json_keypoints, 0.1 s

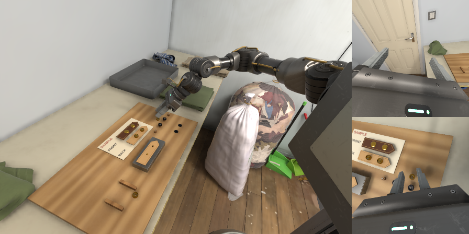R 565 -435 909, 60 11 -79, 18 -98 0, 33. L 484 421 1275, 97 -16 -17, -22 -89 -40, 110. Camera 488 237 1400, -1 -80 -60, -99 -9 13
{"right": {"points": [493.1, -448.5, 1003.7, 560.7, -409.3, 908.9, 570.2, -461.0, 908.9]}, "left": {"points": [367.0, 440.5, 1295.0, 469.5, 363.3, 1248.5, 497.9, 478.8, 1300.9]}}

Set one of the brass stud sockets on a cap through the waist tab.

{"right": {"points": [492.8, -449.0, 1000.7, 560.9, -409.9, 906.2, 570.1, -461.7, 906.1]}, "left": {"points": [367.0, 440.8, 1294.8, 469.5, 363.5, 1248.4, 497.8, 479.1, 1300.8]}}
